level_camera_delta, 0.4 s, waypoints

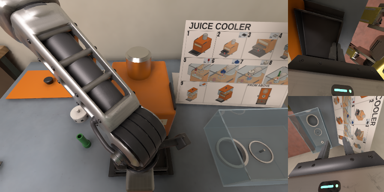R 340 98 252, 0 99 16, -2 -16 99, 40. L -7 383 68, 1 100 -2, 3 -2 -100, 2. Base. Head 0 51. Camera 445, 0 78 63, 100 0 0

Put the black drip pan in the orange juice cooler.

R500500500 L499514502503500500498 B500500500
